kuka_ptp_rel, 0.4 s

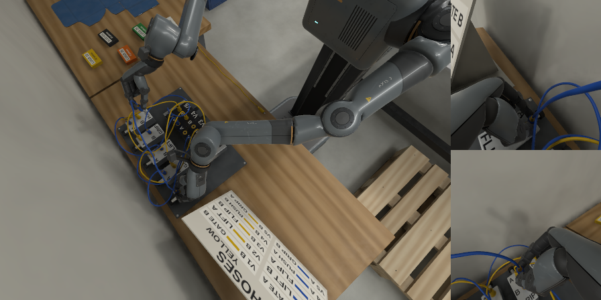R joints 58 62 -56 97 43 -62 123, 742 -222 205, 44 50 -75, 62 -77 -15, 0, tips 17 34 124, 24 57 126, 6 45 63, -14 43 56. L joints 67 13 -61 45 27 -65 143, 810 44 75, 53 -42 -74, -31 -91 29, 0, tips 15 -35 123, 24 -57 125, 6 -45 64, -14 -43 56. Torso joints 633. Base. Camera 729 240 754, -18 -29 -94, -78 62 -5

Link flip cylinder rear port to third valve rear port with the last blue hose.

R: PTP_REL {A1 0.08, A2 -0.16, A3 -0.06, A4 -0.28, A5 0.05, A6 0.05, A7 -0.12}
R: GRIP(0.0)
R: SET_thumb({thumb_x -0.9, thumb_y 0.5, thumb_z -0.2})
L: PTP_REL {A1 -0.09, A2 -0.82, A3 -0.13, A4 -1.76, A5 0.28, A6 1.25, A7 -0.18}
L: SET_thumb({thumb_x 1.3, thumb_y -8.0, thumb_z -2.7})
L: SET_index({index_x 0.0, index_y 7.1, index_z -2.9})
